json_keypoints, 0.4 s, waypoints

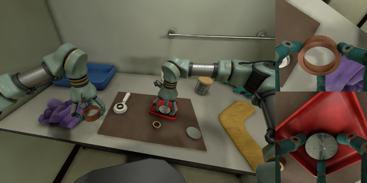R 503 -246 859, 0 0 -100, -12 -99 0, 63, tips 0 -39 147, 35 20 147, -33 20 147. L 481 117 932, -1 0 -100, -66 75 1, 69, tips 0 40 146, 38 -23 146, -37 -22 146. Base. Camera 112 -18 1297, 78 -16 -60, -20 -98 0
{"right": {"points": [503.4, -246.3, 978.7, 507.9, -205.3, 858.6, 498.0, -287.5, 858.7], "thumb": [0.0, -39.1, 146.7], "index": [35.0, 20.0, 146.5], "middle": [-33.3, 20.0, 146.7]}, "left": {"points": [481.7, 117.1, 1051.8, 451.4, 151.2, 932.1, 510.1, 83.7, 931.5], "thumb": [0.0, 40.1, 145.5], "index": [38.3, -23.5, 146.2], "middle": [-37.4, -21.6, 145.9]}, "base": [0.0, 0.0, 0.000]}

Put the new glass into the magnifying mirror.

{"right": {"points": [460.2, -264.6, 1019.5, 466.0, -217.7, 899.4, 453.2, -311.4, 899.5], "thumb": [0.0, -46.8, 146.7], "index": [40.4, 23.9, 146.5], "middle": [-40.7, 23.7, 146.7]}, "left": {"points": [481.8, 117.4, 1051.9, 456.4, 145.6, 932.1, 505.3, 89.4, 931.6], "thumb": [0.0, 7.1, 133.4], "index": [-6.9, 0.4, 124.2], "middle": [7.5, 1.6, 122.9]}, "base": [-0.1, -0.1, 0.000]}
